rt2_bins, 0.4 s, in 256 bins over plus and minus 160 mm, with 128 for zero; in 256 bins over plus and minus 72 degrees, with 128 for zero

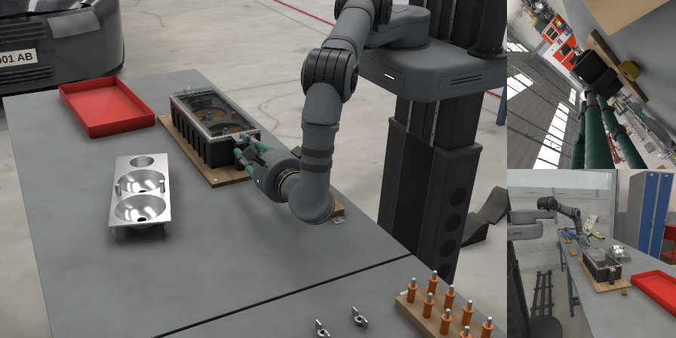R 470 10 87, 0 -100 -5, 1 5 -100, 29. Base. Camera 946 1074 667, -37 -80 -48, -91 42 0

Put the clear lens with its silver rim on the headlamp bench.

0 129 118 125 128 128 128 197 128 128 128
